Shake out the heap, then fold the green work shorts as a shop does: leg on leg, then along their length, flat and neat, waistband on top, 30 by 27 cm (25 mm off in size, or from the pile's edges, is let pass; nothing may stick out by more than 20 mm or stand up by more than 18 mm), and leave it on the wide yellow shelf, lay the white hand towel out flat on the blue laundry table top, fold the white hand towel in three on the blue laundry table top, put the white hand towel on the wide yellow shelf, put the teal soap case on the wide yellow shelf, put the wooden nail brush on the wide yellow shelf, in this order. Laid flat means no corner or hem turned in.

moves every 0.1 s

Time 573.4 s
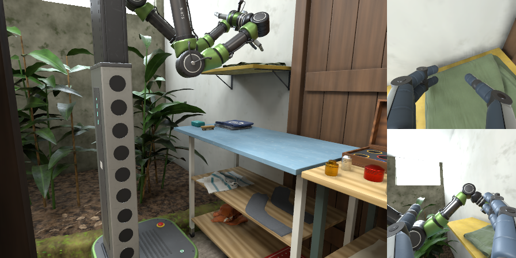C510 R547412553487458590599500514120t500431645i512568647m488568647e498477486 L603439629568558546526539412050t500534646i512467647m488467646e492447597

L506498490
hold
L499499497
hold
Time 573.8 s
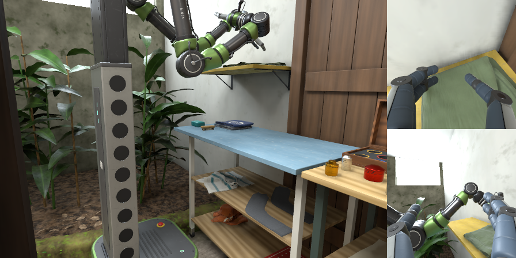C510 R547412553487458590599500514120t500431645i512568647m488568647e498477486 L605438627568558546526539412050t500534646i512467647m488467646e493446596

hold
hold
L499499500
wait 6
B498499500
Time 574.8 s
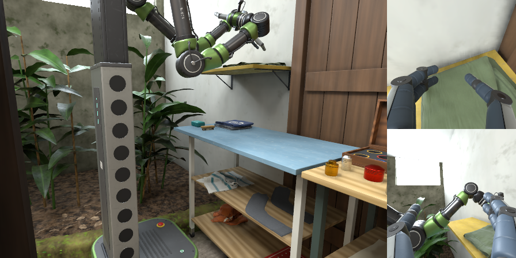C510 R547412553487458590599500514120t500431645i512568647m488568647e498477486 L605439627568558546526539412050t500534646i512467647m488467646e493446596

B490496501
B478492502
B466488503
B457484504
